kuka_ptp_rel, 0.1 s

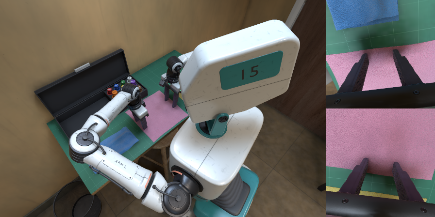R joints 105 58 -101 122 -81 83 -15, 382 -215 797, 2 8 -100, 98 -21 0, 54. L joints 108 14 -105 95 -72 73 -25, 423 -9 797, -2 -8 -100, 98 -21 0, 54. Torso joints 200. Base. Camera -20 366 1646, 38 -48 -79, -80 -60 -2

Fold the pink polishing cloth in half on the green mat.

R: PTP_REL {A1 -0.23, A2 -0.07, A3 -0.10, A4 -0.09, A5 -0.21, A6 -0.19, A7 -0.02}
L: PTP_REL {A1 -0.24, A2 -0.06, A3 -0.14, A4 -0.11, A5 -0.17, A6 -0.16, A7 -0.05}
